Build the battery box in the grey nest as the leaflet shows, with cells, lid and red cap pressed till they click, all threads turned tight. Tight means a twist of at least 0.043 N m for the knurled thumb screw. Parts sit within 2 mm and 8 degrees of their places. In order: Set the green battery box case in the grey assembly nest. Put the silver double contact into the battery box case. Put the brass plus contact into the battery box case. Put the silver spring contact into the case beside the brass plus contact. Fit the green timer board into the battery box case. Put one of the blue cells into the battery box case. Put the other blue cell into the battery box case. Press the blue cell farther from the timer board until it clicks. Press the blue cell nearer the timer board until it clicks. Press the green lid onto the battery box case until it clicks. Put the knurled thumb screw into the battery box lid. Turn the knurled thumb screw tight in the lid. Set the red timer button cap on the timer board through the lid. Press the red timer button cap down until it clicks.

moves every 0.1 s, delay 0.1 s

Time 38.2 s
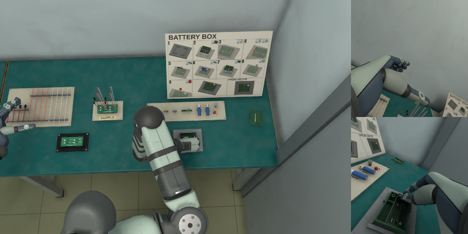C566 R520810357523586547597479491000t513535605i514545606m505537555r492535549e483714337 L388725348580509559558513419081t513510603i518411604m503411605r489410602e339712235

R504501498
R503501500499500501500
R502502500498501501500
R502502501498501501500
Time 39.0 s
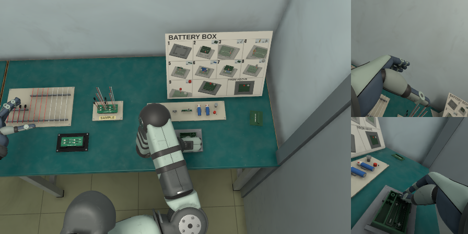C566 R521812358515590542599487491000t513535605i514545606m505537555r492535549e490711338 L388725348580509559558513419081t513510603i518411604m503411605r489410602e339712235

R503500499499501509500
R501500499499500506500
hold
R500499500500500500500
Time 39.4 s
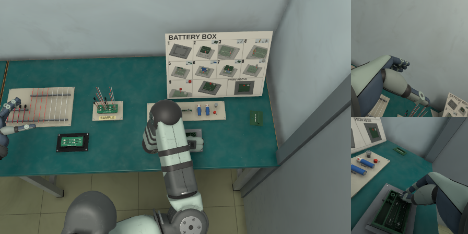C566 R521812358507591541599496491000t513535605i514545606m505537555r492535549e495707338 L388725348580509559558513419081t513510603i518411604m503411605r489410602e339712235

R501500499
R501500499t501505498i501495498
Rt500502499i500498499
Rt500499500i500501500
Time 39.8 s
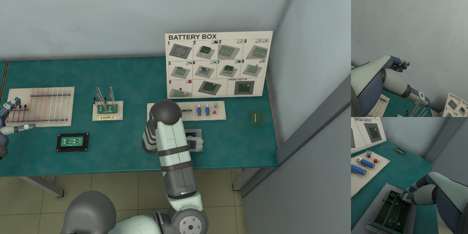C566 R521812358508591541599496490000t513535605i514545606m505537555r492535549e495707338 L388725348580509559558513419081t513510603i518411604m503411605r489410602e339712235

hold
Rt500499500i500501500
Rt500499500i500501500
Rt500497500i499503500
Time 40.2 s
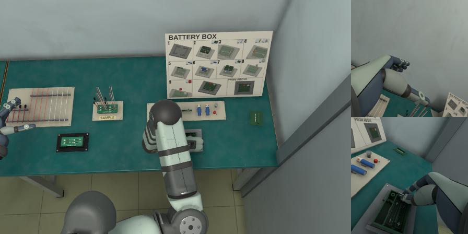C566 R521812358508591541599496490000t512533605i514547606m505537555r492535549e495707338 L388725348580509559558513419081t513510603i518411604m503411605r489410602e339712235

Rt500494500i499506500m500500502r500499502
Rt500492500i499507500m500499503r500499504
Ri499505500m500498503r500499504
Rt500497500i500502500m500499503r500500504
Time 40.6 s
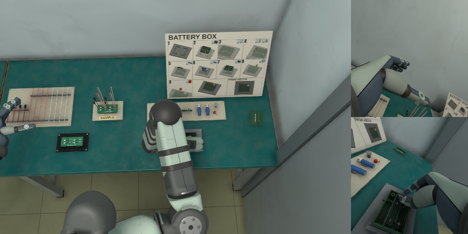C566 R521812358508591541599496490005t512527605i513553606m505536558r492534553e495707338 L388725348580509559558513419081t513510603i518411604m503411605r489410602e339712235

Rm500500502
Rm500500502
Rm500500502r500500501
hold
Rm500501501
R501499499m500501501
R501495499
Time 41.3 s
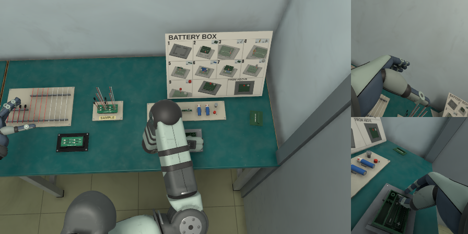C566 R521812357508591541599496490006t512526605i513553606m505536562r492534555e495707338 L388725348580509559558513419081t513510603i518411604m503411605r489410602e339712235

R501490499
R501490500500498500500
R500492501500495500500
R498492504498487500500
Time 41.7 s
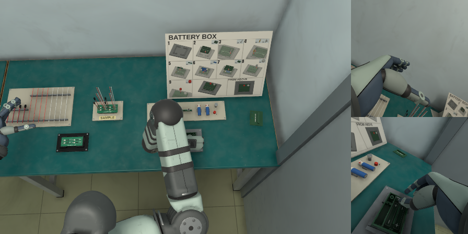C566 R521808358506591541600496496006t512526605i513553606m505536562r492534555e496704337 L388725348580509559558513419081t513510603i518411604m503411605r489410602e339712235

R494490509497477501500
R488491517496469501500
R482493524495463500500
R476495531495461499500
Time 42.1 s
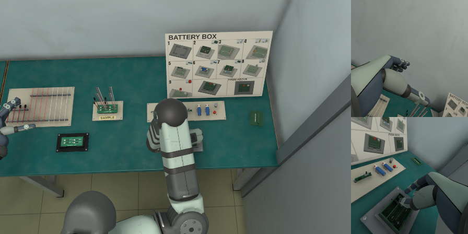C566 R515805365489593534593497537006t512526605i513553606m505536562r492534555e501697334 L388725347580509559558513419081t513510603i518411604m503411605r489410602e339712235

R472497535496462498500
R471500538496462497500
R470502538496462497500
R472504535496462496500
